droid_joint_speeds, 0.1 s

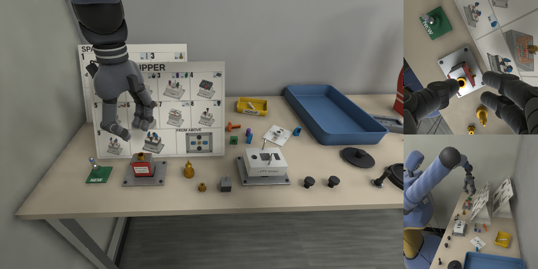R joints 135 11 -105 117 -63 34 -126, 549 124 160, 4 2 -100, 82 -57 2, 29, tips 0 -27 177, 15 25 178, -15 25 178. Torso joints 455. Camera 140 -12 461, 77 -8 -64, -11 -99 0

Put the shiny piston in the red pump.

[-0.04, -0.43, 0.06, -0.37, 0.03, 0.12, 0.02, 0.81, 0.000, 0.000, 0.000, 0.000, 0.000, 0.000, 0.000, 0.000, 0.000, -0.005]
